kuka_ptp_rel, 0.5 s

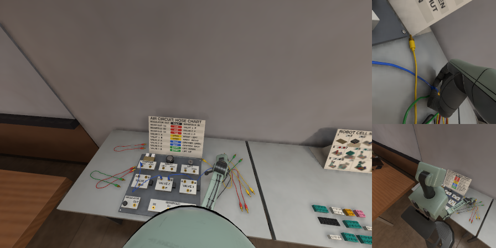R joints 24 5 91 -4 -50 -29, 591 -246 1, 4 -41 -91, 100 -2 5, 1, tips 22 40 128, 25 68 130, 8 52 84, -13 49 75. Torso joints 755. Base. Head 3 44. Camera 111 5 889, 72 4 -70, 5 -100 0

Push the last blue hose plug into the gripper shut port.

PTP_REL {A1 -0.02, A2 0.25, A3 -1.22, A4 -0.08, A5 0.87, A6 0.11}
GRIP(0.2)
SET_thumb({thumb_x 0.1, thumb_y 1.5, thumb_z -0.2})
SET_index({index_x -0.1, index_y -2.1, index_z 0.5})
SET_middle({middle_x 0.1, middle_y 0.6, middle_z -5.0})
SET_ring({ring_x 0.0, ring_y 1.2, ring_z -4.2})
